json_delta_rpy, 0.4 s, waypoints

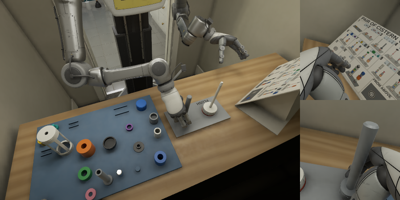R 558 42 36, 8 38 -92, 98 -20 0, 44, tips 14 20 134, 26 81 135, 7 81 135, -11 43 71. L 399 362 133, 89 -6 -46, -7 -100 0, 104, tips 9 10 133, 25 -112 135, 6 -113 135, -11 -113 131. Base. Camera 845 -191 600, -59 18 -79, 33 94 -3

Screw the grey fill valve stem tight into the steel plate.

{"right": {"position": {"x": 0.5, "y": -0.9, "z": 1.6}, "rotation": {"roll": 0.6, "pitch": 0.2, "yaw": 48.5}, "grip": 0.42, "thumb": {"thumb_x": -0.2, "thumb_y": -0.1, "thumb_z": 0.2}, "index": {"index_x": 0.1, "index_y": 0.4, "index_z": 0.0}, "middle": {"middle_x": 0.0, "middle_y": 0.3, "middle_z": 0.0}, "ring": {"ring_x": 0.0, "ring_y": -0.1, "ring_z": -0.5}}, "left": {"position": {"x": 0.5, "y": -0.6, "z": 0.1}, "rotation": {"roll": -0.2, "pitch": 0.0, "yaw": 0.0}, "index": {"index_x": 0.1, "index_y": 0.0, "index_z": 0.0}, "middle": {"middle_x": 0.0, "middle_y": 0.1, "middle_z": 0.0}}, "base": {"forward": 0.3, "left": 0.5, "turn_left": 0.0}}
